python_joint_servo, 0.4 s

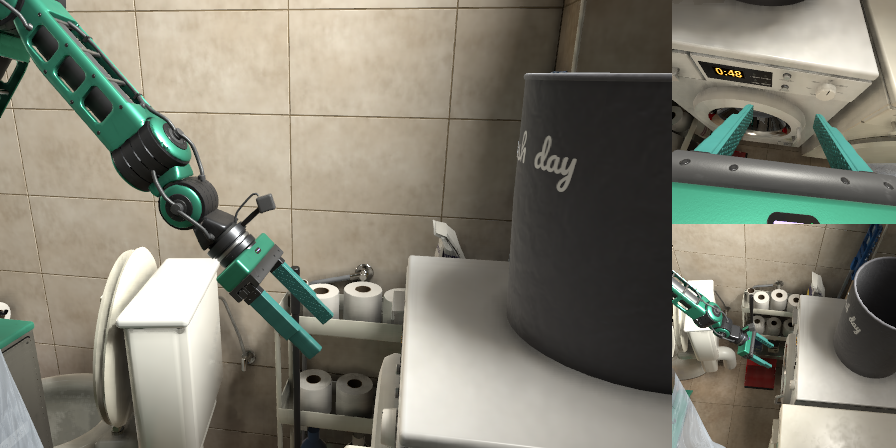R joints 76 29 -20 115 -9 -8 4, 260 -779 863, 0 -71 -70, -100 0 0, 95. Camera -403 -910 1238, 95 15 -29, 16 -99 1
arm.servo_j([1.319, 0.500, -0.344, 2.008, -0.162, -0.140, 0.063])
arm.gripper.move(0.095)

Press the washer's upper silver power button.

arm.servo_j([1.316, 0.486, -0.347, 2.021, -0.160, -0.138, 0.060])
arm.gripper.move(0.128)
